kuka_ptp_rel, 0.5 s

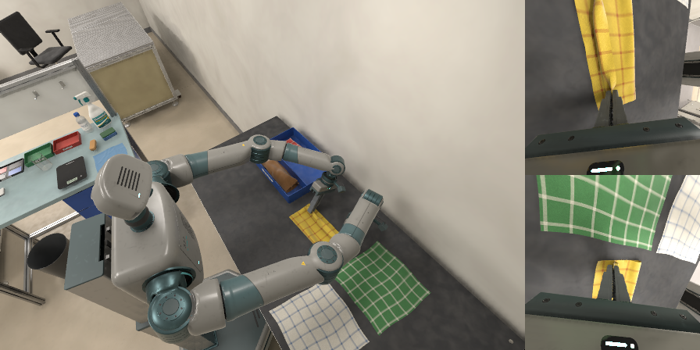R joints 77 4 -92 38 92 -99 -69, 685 -97 31, -38 -9 -92, -89 -23 39, 3. L joints 75 14 -92 49 107 -97 -41, 635 116 30, -51 -13 -85, -82 -21 53, 3. Torso joints 751. Base. Camera 320 -497 1150, 12 63 -77, 93 -35 -13

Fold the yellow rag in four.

R: PTP_REL {A1 3.43, A2 11.63, A3 0.01, A4 27.52, A5 1.00, A6 3.48, A7 15.54}
R: GRIP(5.2)
L: PTP_REL {A1 4.40, A2 9.08, A3 -0.47, A4 28.48, A5 -6.57, A6 7.92, A7 18.81}
L: GRIP(0.0)
